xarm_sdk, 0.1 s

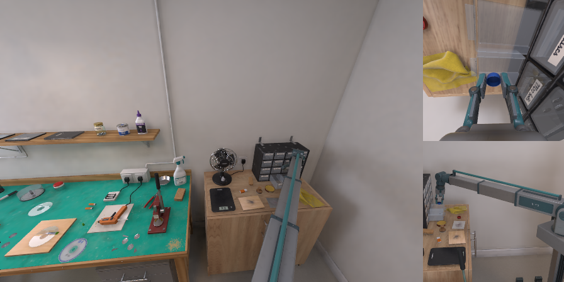R 474 -920 112, 8 -18 -98, 94 -31 13, 28. Base. Camera 33 121 861, 77 -48 -43, -53 -85 0
arm.set_servo_cartesian([474.4, -920.1, 111.6, 172.5, 8.4, 70.7])
arm.set_gripper_position(252)
base.move(0.0, 0.0, 0.0)

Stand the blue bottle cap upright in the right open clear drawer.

arm.set_servo_cartesian([477.5, -936.1, 110.6, 172.0, 7.9, 62.6])
arm.set_gripper_position(201)
base.move(0.1, 0.1, 0.0)
